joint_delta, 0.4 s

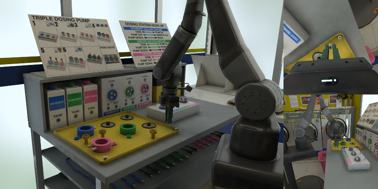R joints 15 37 110 0 33 -54, 405 -158 50, 0 0 -100, -64 77 -1, 12. Torso joints 468. Base. Camera 93 826 418, 40 -88 -24, -91 -42 1

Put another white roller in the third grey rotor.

R554501410501590614488 B500500500
